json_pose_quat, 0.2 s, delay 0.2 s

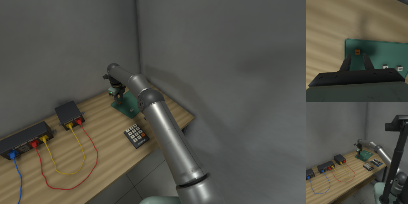R 672 376 48, 2 6 -100, 89 -45 -1, 37. Base. Head 0 45. Camera 14 151 683, 71 0 -71, 1 -100 0
{"arm": {"position": [0.672, 0.376, 0.048], "rotation": [0.019, -0.850, -0.525, -0.024], "gripper": 0.037}, "base": [0.000, 0.000, 0.000], "head": [0.006, 0.784]}

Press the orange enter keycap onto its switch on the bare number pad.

{"arm": {"position": [0.676, 0.380, 0.037], "rotation": [0.016, -0.850, -0.526, -0.031]}, "head": [0.009, 0.781]}
